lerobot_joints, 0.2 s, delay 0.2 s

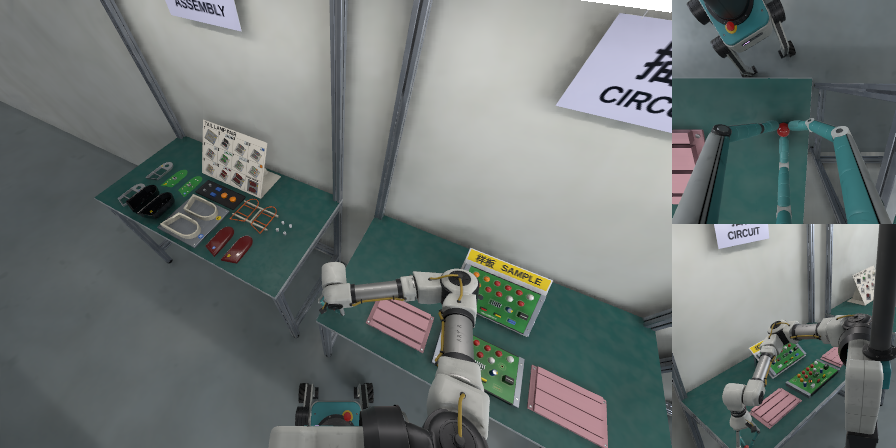R joints 75 26 -101 116 68 -80 61, 452 6 782, 0 0 -100, 85 53 0, 17, tips 0 -16 199, 12 7 200, -13 8 199. Torso joints 366. Base. Camera 76 -5 1881, 58 0 -81, 0 -100 0
{"j1.pos": 75.3, "j2.pos": 26.4, "j3.pos": -101.5, "j4.pos": 116.0, "j5.pos": 68.1, "j6.pos": -80.3, "j7.pos": 60.8, "grip.pos": 10, "thumb_x.pos": 0.0, "thumb_y.pos": -15.7, "thumb_z.pos": 199.5, "index_x.pos": 12.2, "index_y.pos": 7.3, "index_z.pos": 199.9, "middle_x.pos": -13.4, "middle_y.pos": 7.8, "middle_z.pos": 199.3, "t1.pos": 365.6, "forward.pos": 0.0, "left.pos": 0.0, "turn_left.pos": 0.0}

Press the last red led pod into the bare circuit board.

{"j1.pos": 75.3, "j2.pos": 26.4, "j3.pos": -101.5, "j4.pos": 116.0, "j5.pos": 68.1, "j6.pos": -80.3, "j7.pos": 60.8, "grip.pos": 11, "thumb_x.pos": 0.0, "thumb_y.pos": 13.4, "thumb_z.pos": 186.4, "index_x.pos": -24.2, "index_y.pos": -13.8, "index_z.pos": 179.5, "middle_x.pos": 21.4, "middle_y.pos": -12.6, "middle_z.pos": 181.0, "t1.pos": 365.6, "forward.pos": 0.1, "left.pos": 0.0, "turn_left.pos": 0.0}
